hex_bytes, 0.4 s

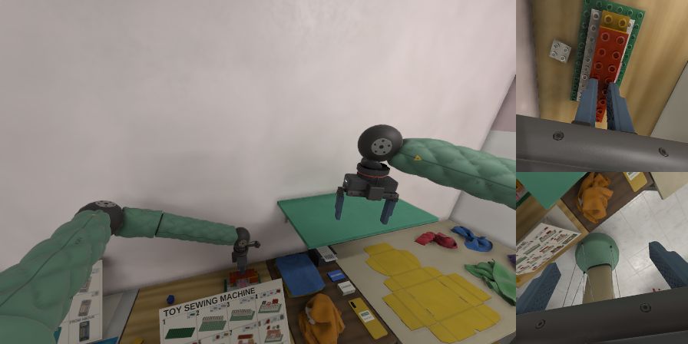R 289 292 409, 0 100 0, 99 0 -17, 110. L -81 763 626, 0 100 0, 20 0 -98, 13. Base. Camera 873, 0 36 93, 100 0 0

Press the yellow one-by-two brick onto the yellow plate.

7F68017FB8008008000007FA80889F800800800E28800800800
